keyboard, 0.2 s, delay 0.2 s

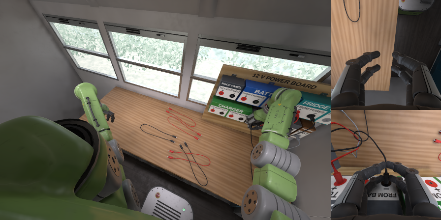R 538 603 377, 1 100 4, -93 0 36, 0, tips 18 -5 145, 18 6 145, -18 12 145, -18 -12 145. L -365 596 399, 0 100 0, -38 0 -92, 26, tips 18 21 147, 18 -21 147, -18 -21 147, -18 21 147. Base. Camera 818, 0 76 64, 100 0 0

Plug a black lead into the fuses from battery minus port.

R> a11 r10 s25 q7 z27 thumb 0 2 0 index 0 -1 0 L> x1
